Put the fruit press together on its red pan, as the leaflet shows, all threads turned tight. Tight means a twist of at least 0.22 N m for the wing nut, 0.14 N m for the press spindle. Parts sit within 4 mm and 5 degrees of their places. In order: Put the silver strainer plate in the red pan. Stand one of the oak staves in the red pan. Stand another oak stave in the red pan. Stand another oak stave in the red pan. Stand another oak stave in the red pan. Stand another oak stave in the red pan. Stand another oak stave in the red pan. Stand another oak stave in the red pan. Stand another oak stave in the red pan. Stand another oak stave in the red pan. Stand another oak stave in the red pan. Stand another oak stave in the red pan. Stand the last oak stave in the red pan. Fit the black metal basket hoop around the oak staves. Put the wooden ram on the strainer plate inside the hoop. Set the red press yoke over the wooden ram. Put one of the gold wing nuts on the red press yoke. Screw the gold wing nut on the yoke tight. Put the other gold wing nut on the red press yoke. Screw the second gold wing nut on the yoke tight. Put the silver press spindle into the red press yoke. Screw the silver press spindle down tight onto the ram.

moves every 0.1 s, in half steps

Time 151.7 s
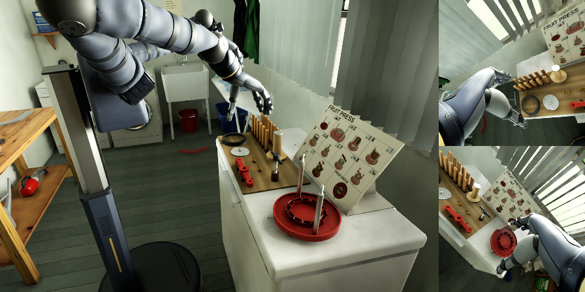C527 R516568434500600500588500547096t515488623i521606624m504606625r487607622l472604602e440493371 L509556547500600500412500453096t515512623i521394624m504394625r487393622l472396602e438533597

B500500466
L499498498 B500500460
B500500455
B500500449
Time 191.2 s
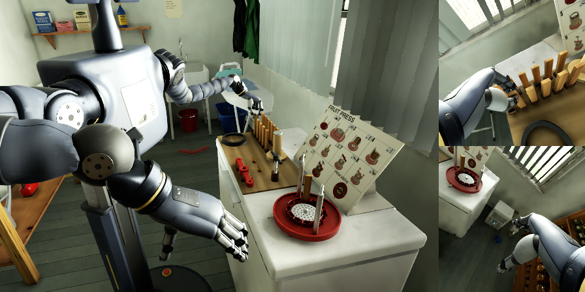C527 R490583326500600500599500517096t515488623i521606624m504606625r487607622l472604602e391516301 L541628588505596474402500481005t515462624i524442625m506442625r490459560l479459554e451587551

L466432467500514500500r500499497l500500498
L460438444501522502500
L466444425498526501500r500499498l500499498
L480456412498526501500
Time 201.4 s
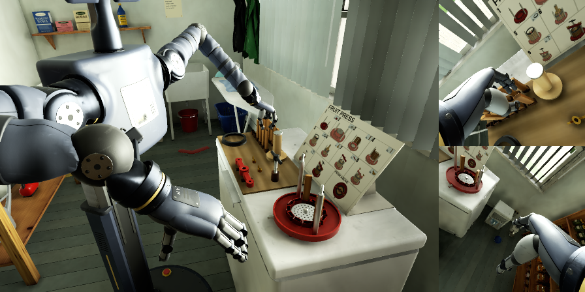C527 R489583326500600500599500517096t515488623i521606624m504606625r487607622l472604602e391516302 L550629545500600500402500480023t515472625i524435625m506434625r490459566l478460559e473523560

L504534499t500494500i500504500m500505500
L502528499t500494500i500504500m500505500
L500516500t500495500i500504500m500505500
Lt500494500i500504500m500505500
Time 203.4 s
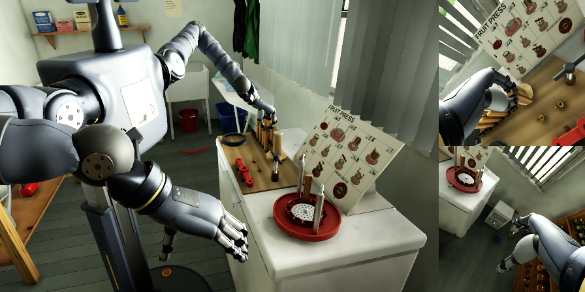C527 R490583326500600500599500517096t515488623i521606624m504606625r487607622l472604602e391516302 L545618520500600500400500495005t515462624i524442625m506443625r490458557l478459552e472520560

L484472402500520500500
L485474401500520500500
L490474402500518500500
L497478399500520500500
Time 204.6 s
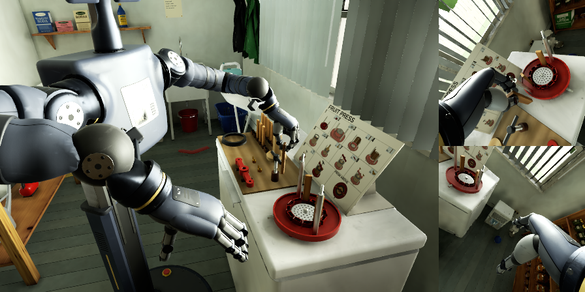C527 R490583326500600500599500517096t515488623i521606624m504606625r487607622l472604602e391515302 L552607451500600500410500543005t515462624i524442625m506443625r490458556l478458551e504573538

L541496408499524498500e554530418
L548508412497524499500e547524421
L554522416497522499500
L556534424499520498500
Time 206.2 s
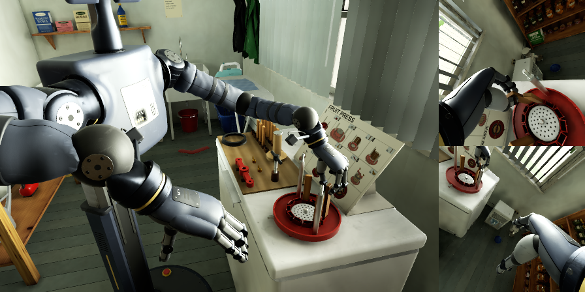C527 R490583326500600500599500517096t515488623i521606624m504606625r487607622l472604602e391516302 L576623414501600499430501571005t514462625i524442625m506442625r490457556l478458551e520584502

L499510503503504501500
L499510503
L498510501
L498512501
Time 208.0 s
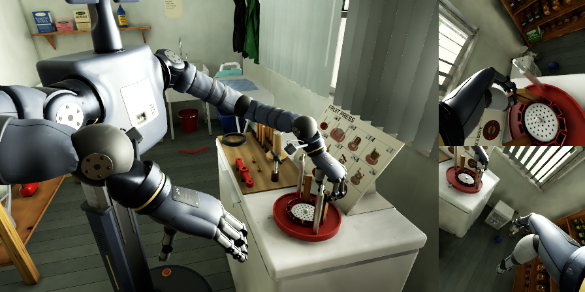C527 R489583326500600500599500517096t515488623i521606624m504606625r487607622l472604602e391516302 L576630414501600500431500572006t514463625i524442625m506442626r490457556l478458551e519586501

L500502500t500502500i500497500m500498500
L500500500t500503500i500496500m500496500
L500494500t500506500i500494500m500494500r500501501l500500501
L501476502t501509499i500493500m500493500r500502504l501502503
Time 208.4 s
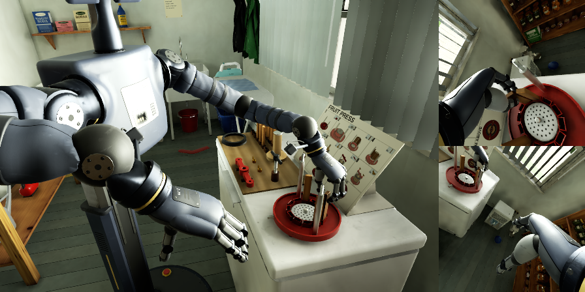C527 R490583326500600500599500517096t515488623i521606624m504606625r487607622l472604602e391516302 L576630414501600501431500572014t514467625i524437625m506438626r490457556l478458551e519586501

L502456506t501507499i500497500m500496500l501503506
L507436521500498500500t501504499i500499500r500501506l500501503
L512424540500496500500t500501500l501502503
L516420558500494500500r500500502l501501503e507458544
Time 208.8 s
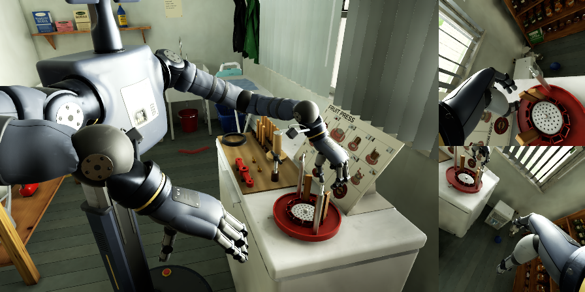C527 R490583325500600500599500517096t515488623i521606624m504606625r487607622l472604602e391516302 L578617419501600501430500571024t515473624i524434625m506434626r490459562l478460556e521581505

L513424569500492500500r500500502
L504434581500492500500r500500502
L492446589501492502500l500500502
L485456594501492502500r500500502
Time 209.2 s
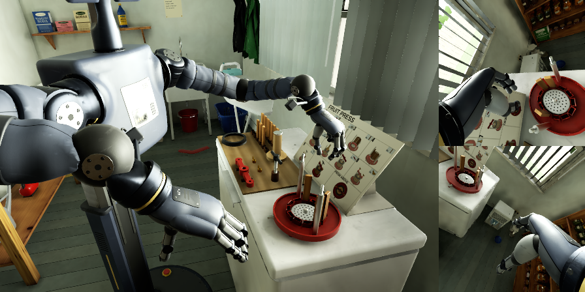C527 R490583326500600500599500517096t515488623i521606624m504606625r487607622l472604602e391515301 L579603434501600501426501567024t515473625i524434625m506434626r490459564l479461558e519573519

L482464595500494500500
L479474598500492500500
L477482601501490502500
L475490601501486502500
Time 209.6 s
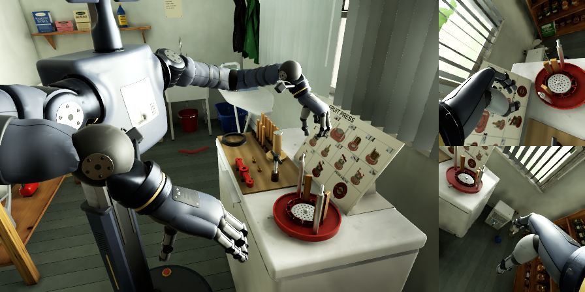C527 R490583326500600500599500517096t515488623i521606624m504606625r487607622l472604602e391515301 L574596458501600501421500562024t515473625i524434625m506434626r490459566l478461560e509566537

L473498600500484500500
L473506600500482500500
L475510599499480503500
L475514599499478503500
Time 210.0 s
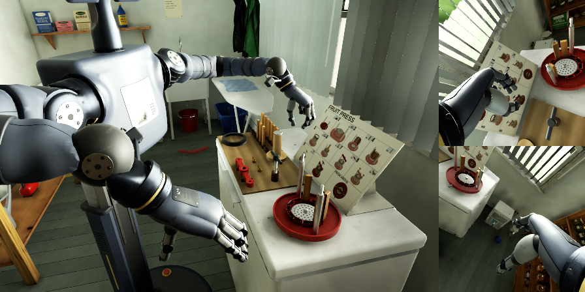C527 R490583326500600500599500517096t515488623i521606624m504606625r487607622l472604602e391515301 L568596481501600500413501550024t515473625i524434625m506434626r490459566l478461560e493553553

L473520600500478500500
L472524598500476500500
L474524598501474502500e443414517
L474526598501476502500e448428509
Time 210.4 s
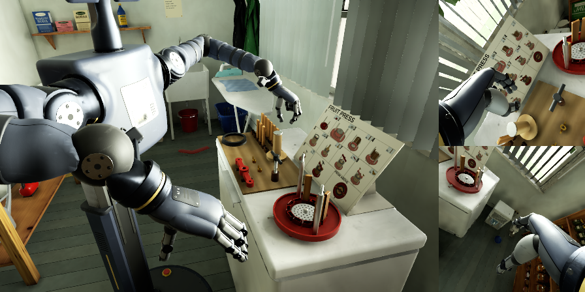C527 R489583326500600500599500517096t515488623i521606624m504606625r487607622l472604602e391515302 L562601503500600500406500533024t515473625i524434625m506434626r490459566l478461560e478532560

L474528598500476500500e453436503
L474528598500474500500
L474528598500474500500
L474530598500474500500
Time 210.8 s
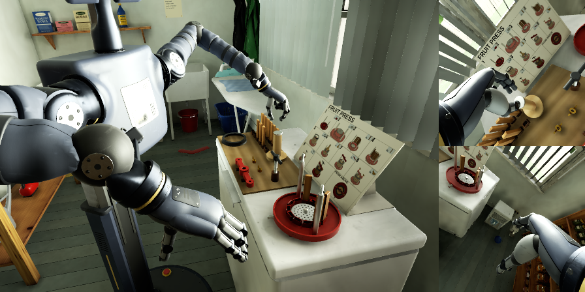C527 R489583326500600500599500517096t515488623i521606624m504606625r487607622l472604602e391516302 L556608524500600500401500514024t515473625i524434625m506434626r490459566l478461560e469520560

L473532596501474502500
L475536595501474502500
L478542592502474499500
L483552582502474499500
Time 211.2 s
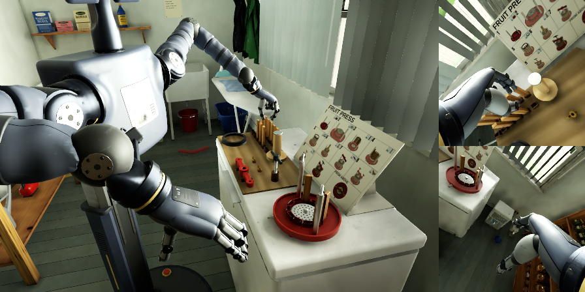C527 R490583326500600500599500517096t515488623i521606624m504606625r487607622l472604602e391516302 L550616546500600500400500494024t515473625i524434625m506434626r490459566l478461560e465518560

L487558568500474500500
L493550542500482500500
L498538518500492500500
L498520507
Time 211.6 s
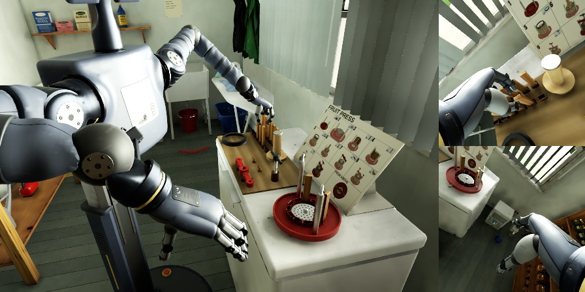C527 R490582326500600500599500517096t515488623i521606624m504606625r487607622l472604602e391516302 L548627556500600499402500481024t515473625i524434625m506434626r490459566l478461560e465525562

hold
hold
hold
L500516500503498501500t500495500i500503500m500505500
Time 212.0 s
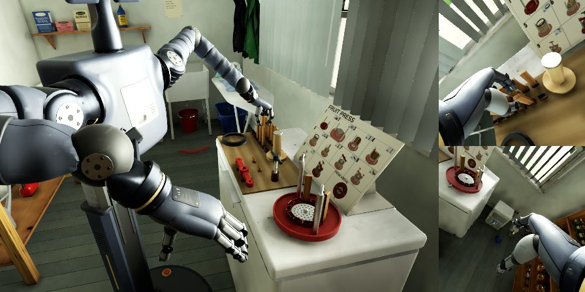C527 R489583326500600500599500517096t515488623i521606624m504606625r487607622l472604602e391516302 L548627556500600500402500481024t515473625i524434625m506434626r490459566l478461560e466525562

L502532499t500494500i500504500m500506500
L504534499i500504501m500506500
L500528500t500495499i500504500m500506499
L499516498t500495500i500505500m500506500
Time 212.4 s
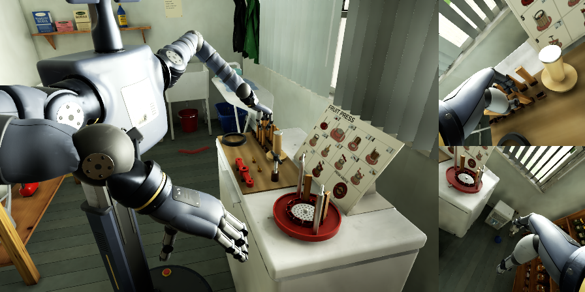C527 R490583326500600500599500517096t515488623i521606624m504606625r487607622l472604602e391516302 L548634556500600501402500480012t515467624i524438626m506441626r490459566l478461560e468530563

Li500507500m500506500
Lt500501500m500501500
Li500506500m500499499
Lt501493498i499502499m500504498
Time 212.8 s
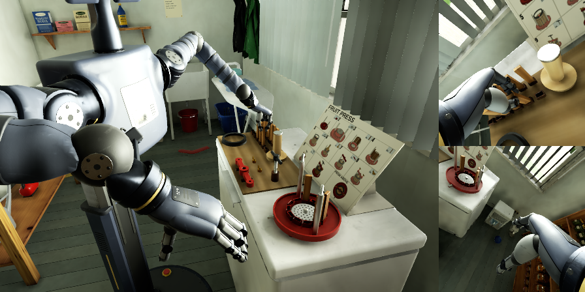C527 R489583326500600500599500517096t515488623i521606624m504606625r487607622l472604602e391516302 L548635556500600501402500480008t515467625i524444626m506443626r490459566l478461560e468531563

L501500502t501486496i499503498m500507497r500500498l501499498
Lt502481494i498505497m499509497r500500497
Lt502482494i498508497l501500497
Lm499509496r500500497l501500497
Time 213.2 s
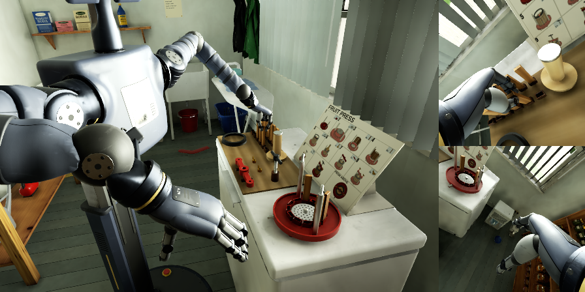C527 R490583326500600500599500517096t515488623i521606624m504606625r487607622l472604602e391516302 L548635556500600501402500480005t515464624i524444626m506445626r490459563l479461558e468530563

Lr500500497
Ll500500498
Lr500500497l500500498
L500496500
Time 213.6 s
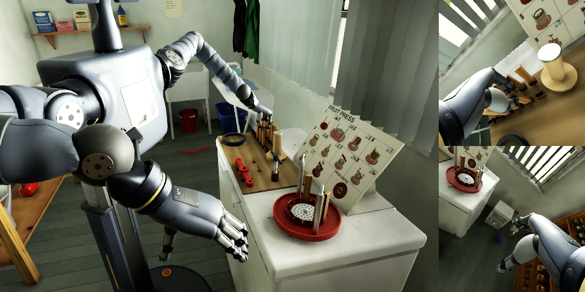C527 R490583326500600500599500517096t515488623i521606624m504606625r487607622l472604602e391516302 L548635556500600501402500480005t515464624i523444626m507445626r490459560l479461555e468530563

L499476498r500499497l500499498
L497454492
L500440468500504500500
L503434442500508500500t501483495r500499498l500499498
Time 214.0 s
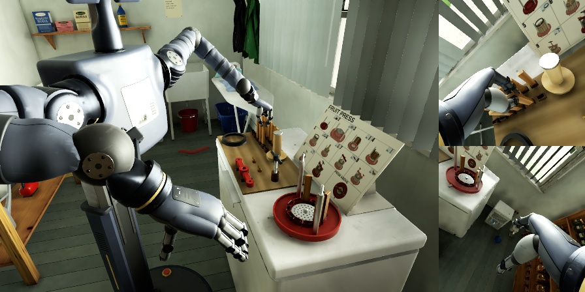C527 R490582326500600500599500517096t515488623i521606624m504606625r487607622l472604602e391516302 L548628555500600501402500480005t515464624i523444626m507445626r490459558l478460553e465525562

L505438420500510500500
L504446408500512500500
L507454403500510500500
L506460401500510500500
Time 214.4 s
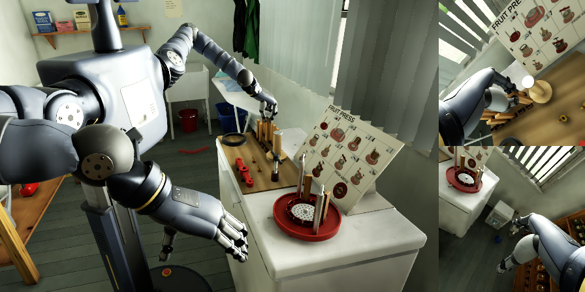C527 R489583326500600500599500517096t515488623i521606624m504606625r487607622l472604602e391516302 L550613534500600501401500489005t515464625i523444626m507445626r490458556l478459551e464522562

L505462397498510501500
L507464396498508501500
L509466396500508500500
L509468396500510500500
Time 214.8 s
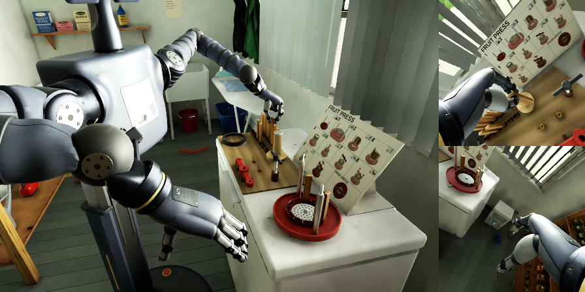C527 R489583326500600500599500517096t515488623i521606624m504606625r487607622l472604602e391516302 L551605511500600501400500495005t515464625i523444626m507445626r490458556l478459551e471529562

L507472396500510500500
L506476394500508500500
L508482392500508500500
L508488392500508500500e586576456
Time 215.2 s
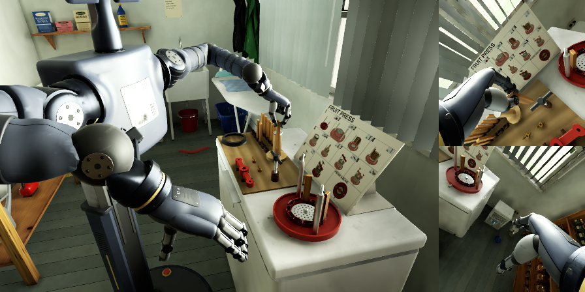C527 R489582326500600500599500517096t515488623i521606624m504606625r487607622l472604602e391516302 L553600487500600501400500502005t515464625i523444626m507445626r490458556l478459551e487545557

L508496392499508498500
L508502392499510498500
L506510392500510500500
L506516392500510500500
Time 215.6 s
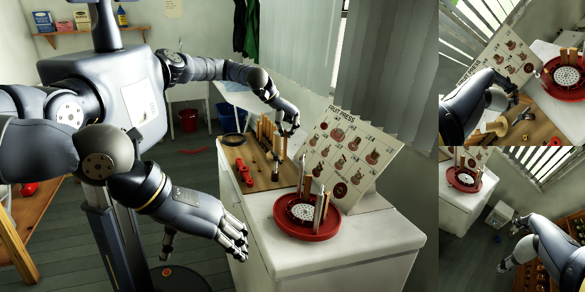C527 R490583326500600500599500517096t515488623i521606624m504606625r487607622l472604602e391515302 L554600463501600501400501509005t515464625i523444626m507445626r490458556l478459551e505560542

L508524394500510500500
L513530396500510500500e554542412
L525532401499510498500t500484494i499507497m499510495r500499500l500499500
L538534407499510498500
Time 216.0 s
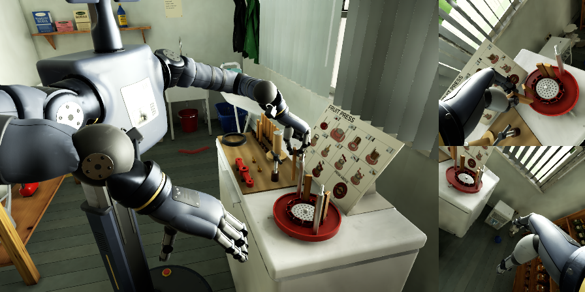C527 R490583326500600500599500517096t515488623i521606624m504606625r487607622l472604602e391515302 L558606440501600501401501517005t515464625i524444626m507445626r490458556l478459551e518570522

L554538418497510499500
L570540432497510499500
L577540448499508498500
L578540461499508498500e515504451
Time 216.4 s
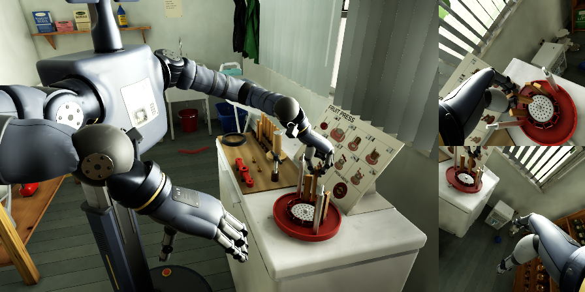C527 R490583326500600500599500517096t515488623i521606624m504606625r487607622l472604602e391515302 L572615424501600501403501524005t515464625i524444625m507445626r490457556l478458551e523575506

L554538478
L527532493497502499500
L509522501
hold
